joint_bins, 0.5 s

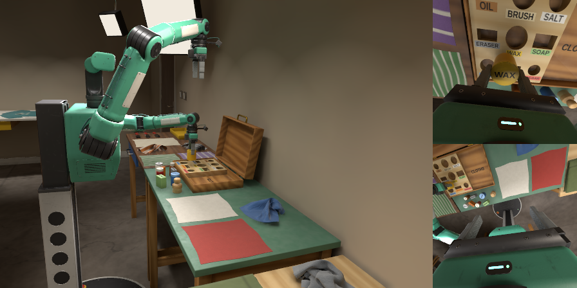R joints 156 9 -125 69 -25 102 -134, 499 -44 606, 0 0 -100, 0 -100 0, 110. L joints 64 61 -58 99 80 -101 34, 576 408 128, -2 -1 -100, 0 -100 1, 58. Torso joints 649. Base. Camera 150 -1482 648, 29 93 -24, 96 -29 3

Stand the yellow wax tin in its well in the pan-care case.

129 128 128 129 128 128 129 255 133 99 122 93 113 131 119 123 128 128 128 128
